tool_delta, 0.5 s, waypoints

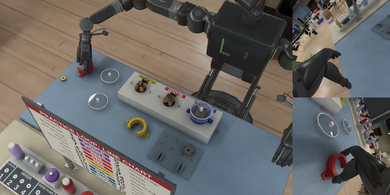R -327 1173 1057, -30 95 -6, 19 0 -98, 85, tips 15 -6 125, 23 97 127, 6 92 125, -9 40 60, -21 39 54. L 516 1020 494, 0 100 0, 53 0 85, 96, tips 15 12 123, 21 -106 124, 4 -106 125, -13 -107 122, -28 -104 102. Base. Camera 1200, 0 81 59, 100 0 0

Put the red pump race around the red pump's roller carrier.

R514524455505501513485t500519502i500495501m500490499r499501498l500501497 L500500500 B500500500
